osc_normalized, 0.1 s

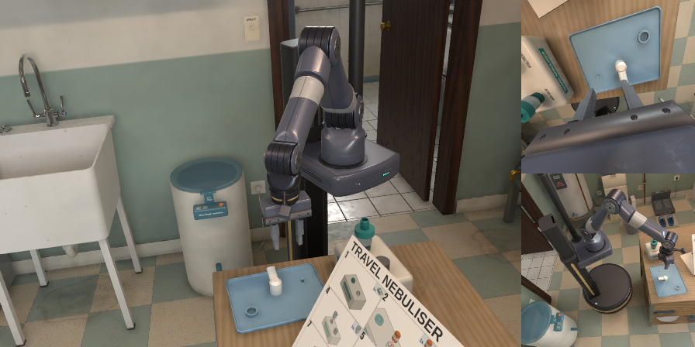R 386 -435 149, 0 0 -100, -27 -96 0, 48. Base. Camera 1190 -926 834, -78 42 -47, 51 86 -7

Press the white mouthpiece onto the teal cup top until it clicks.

[-0.016, -0.059, -0.111, 0.001, 0.006, -0.018, 0.13, 0.000, 0.000, 0.000]
